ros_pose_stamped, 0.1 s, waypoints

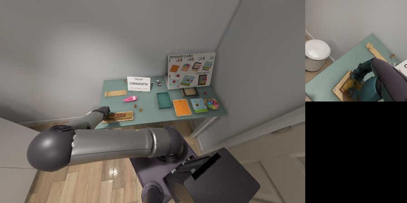R 503 230 42, -1 1 -100, 98 -20 -1, 17, tips 17 31 124, 24 64 125, 6 62 124, -10 43 56, -22 42 51. Base. Head -32 56. Camera 1 118 790, 47 -30 -83, -53 -85 0
pose: {position: {x: 0.5027, y: 0.2302, z: 0.0415}, orientation: {x: -0.774, y: -0.634, z: 0.001, w: 0.006}}
gripper: {position: 0.0166}
thumb: {thumb_x: 0.0169, thumb_y: 0.0311, thumb_z: 0.1236}
index: {index_x: 0.0245, index_y: 0.0637, index_z: 0.1247}
middle: {middle_x: 0.0064, middle_y: 0.0617, middle_z: 0.1242}
ring: {ring_x: -0.0104, ring_y: 0.0426, ring_z: 0.0560}
little: {little_x: -0.0219, little_y: 0.0419, little_z: 0.0509}
base: {forward: 0.0000, left: 0.0000, turn_left: 0.000}
head: {pan: -0.563, tilt: 0.976}

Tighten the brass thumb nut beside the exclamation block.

pose: {position: {x: 0.5033, y: 0.2332, z: 0.0426}, orientation: {x: -0.851, y: -0.525, z: -0.001, w: 0.001}}
gripper: {position: 0.0028}
thumb: {thumb_x: 0.0170, thumb_y: 0.0513, thumb_z: 0.1176}
index: {index_x: 0.0226, index_y: 0.0548, index_z: 0.1223}
middle: {middle_x: 0.0058, middle_y: 0.0546, middle_z: 0.1220}
ring: {ring_x: -0.0102, ring_y: 0.0425, ring_z: 0.0562}
little: {little_x: -0.0212, little_y: 0.0409, little_z: 0.0515}
base: {forward: 0.0000, left: 0.0006, turn_left: 0.000}
